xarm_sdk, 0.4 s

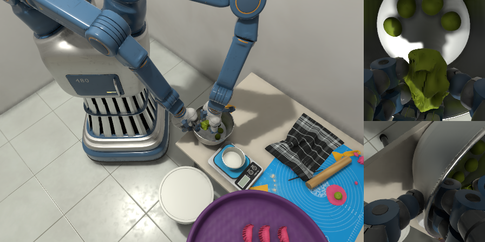R 243 360 83, 11 46 -88, -25 87 42, 0, tips 0 -10 116, 15 12 120, -15 13 120. L 231 432 100, -2 -10 -99, 97 24 -4, 29, tips 0 27 115, 16 -23 117, -15 -24 117. Camera 736 310 1022, -49 0 -87, 2 100 0
right.set_servo_cartesian([243.1, 360.0, 83.1, 154.5, 12.2, -169.6])
right.set_gripper_position(0)
right.move_thumb(0.0, -9.9, 116.3)
right.move_index(15.4, 12.0, 119.9)
right.move_middle(-14.9, 12.8, 120.1)
left.set_servo_cartesian([231.1, 431.8, 100.3, -177.6, 5.3, 104.0])
left.set_gripper_position(212)
left.move_thumb(0.0, 27.3, 115.0)
left.move_index(15.8, -23.5, 117.0)
left.move_middle(-15.4, -24.2, 116.9)

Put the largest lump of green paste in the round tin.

right.set_servo_cartesian([242.9, 359.6, 83.3, 154.5, 12.2, -169.7])
right.move_thumb(0.0, -3.0, 112.3)
right.move_index(16.2, 5.3, 116.7)
right.move_middle(-17.8, 5.8, 116.2)
left.set_servo_cartesian([280.3, 462.6, 147.8, -178.2, 3.6, 103.9])
left.set_gripper_position(95)
left.move_thumb(0.0, 23.2, 113.6)
left.move_index(15.5, -19.8, 115.5)
left.move_middle(-15.2, -20.1, 115.4)
